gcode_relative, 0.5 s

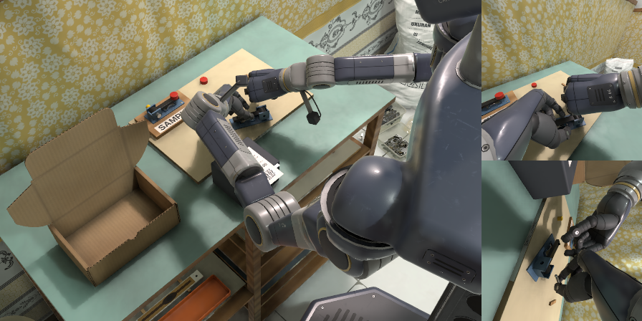R 548 -269 53, 52 -47 -71, 66 75 0, 0, tips 15 38 125, 16 54 126, 7 45 67, -10 41 59, -21 41 54. L 528 -192 69, -39 -48 -79, -78 63 0, 10, tips 15 -29 124, 16 -65 126, 6 -43 74, -10 -40 66, -21 -39 60. Base. Camera -3 617 1056, 36 -52 -77, -84 -54 -3

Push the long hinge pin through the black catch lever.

T1 G91 G1 X-0.2 Y0.8 Z0.2
T2 G91 G1 X0.7 Y1.3 Z-18.9 A0.0 B0.0 C0.0 S10.5
